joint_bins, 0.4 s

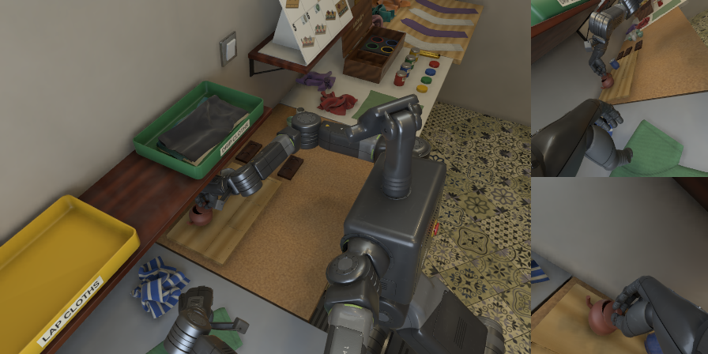R joints 93 4 -85 91 33 -88 87, 574 99 106, 24 6 -97, 97 -3 24, 6, tips 15 37 123, 21 57 125, 4 60 125, -12 54 122, -27 55 109. L joints 70 108 -63 117 132 -56 -57, 349 393 124, 6 -8 -99, -56 82 -10, 46, tips 15 -16 124, 21 -77 125, 4 -78 125, -13 -78 122, -28 -80 109. Torso joints 175. Base. Camera 13 690 1047, 35 -60 -72, -87 -49 0

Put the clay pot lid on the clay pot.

128 127 129 124 130 130 126 0 128 128 128 128 128 128 128 128 128 128 128 128 128 128 128 128 128 128 128 128 128 128 123 128 128 128 128 128 128 128 128 128 128 128 128 128 128 128 128 128 128 128
